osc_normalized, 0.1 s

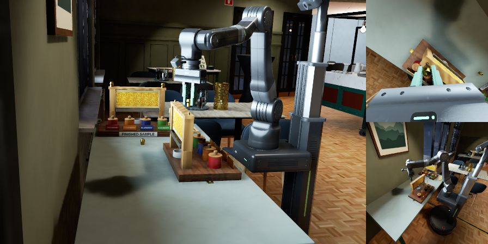R 505 275 288, 0 0 -100, 69 -72 0, 21. Base. Camera 819 1559 503, -22 -95 -22, -98 21 4

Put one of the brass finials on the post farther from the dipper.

[-0.001, 0.002, -0.014, 0.000, 0.000, 0.000, 0.80, 0.000, 0.000, 0.000]
